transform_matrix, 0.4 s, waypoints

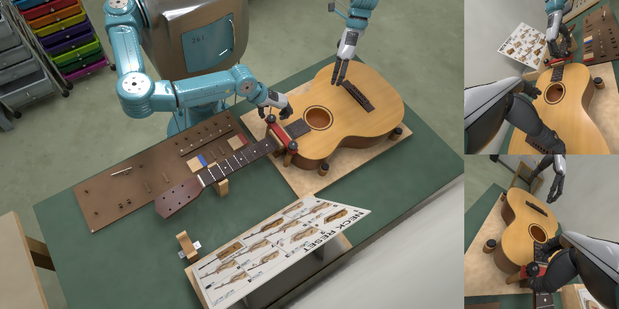R 476 39 176, 0 0 -100, 50 87 0, 45, tips 15 17 124, 24 77 125, 7 77 125. L 461 303 229, 0 0 -100, -71 71 0, 96, tips 15 12 123, 21 -106 124, 4 -106 125. Base. Camera 919 -389 1089, -38 24 -89, 52 85 0
right matrix: -0.866 0.500 0.002 0.476 0.500 0.866 -0.002 0.039 -0.003 0.000 -1.000 0.176; gripper: 0.045; thumb: 0.015 0.017 0.124; index: 0.024 0.077 0.125; middle: 0.007 0.077 0.125
left matrix: -0.707 -0.708 0.000 0.461 -0.708 0.707 0.002 0.303 -0.001 0.001 -1.000 0.229; gripper: 0.096; thumb: 0.015 0.012 0.123; index: 0.021 -0.106 0.124; middle: 0.004 -0.106 0.125
base: 0.000 0.000 0.000

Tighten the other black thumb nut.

right matrix: -0.866 0.500 0.002 0.476 0.500 0.866 -0.001 0.039 -0.003 0.000 -1.000 0.159; gripper: 0.033; thumb: 0.015 0.024 0.124; index: 0.024 0.071 0.125; middle: 0.007 0.071 0.125
